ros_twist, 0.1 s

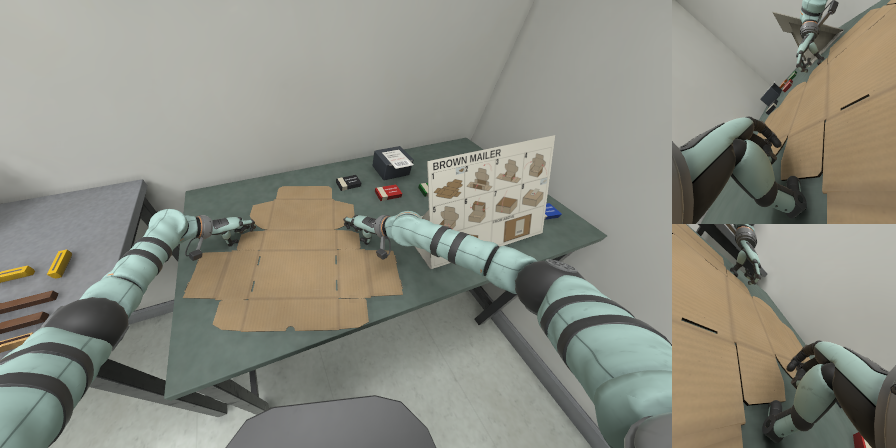R 608 -117 7, 24 23 -94, 68 65 33, 28, tips 11 11 90, 13 68 91, 5 37 62. L 629 222 8, 17 -29 -94, -48 81 -34, 29, tips 12 -11 90, 13 -68 91, 5 -36 62. Base. Head -5 42. Camera 127 -8 592, 67 -7 -74, -9 -100 1

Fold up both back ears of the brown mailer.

right_twist: {linear: {x: 0.008, y: 0.004, z: 0.048}, angular: {x: 0.00, y: 0.00, z: 0.00}}
right_gripper: {position: 0.029}
right_thumb: {thumb_x: 0.000, thumb_y: 0.000, thumb_z: 0.000}
right_index: {index_x: 0.000, index_y: 0.000, index_z: 0.000}
right_middle: {middle_x: 0.000, middle_y: 0.000, middle_z: 0.000}
left_twist: {linear: {x: 0.012, y: -0.009, z: 0.047}, angular: {x: 0.00, y: 0.00, z: 0.00}}
left_gripper: {position: 0.028}
left_thumb: {thumb_x: 0.010, thumb_y: -0.003, thumb_z: 0.001}
left_index: {index_x: 0.000, index_y: 0.000, index_z: 0.000}
left_middle: {middle_x: 0.000, middle_y: 0.000, middle_z: 0.000}
cmd_vel: {linear: {x: 0.000, y: 0.000}, angular: {z: 0.00}}
head: {pan: 0.00, tilt: 0.00}
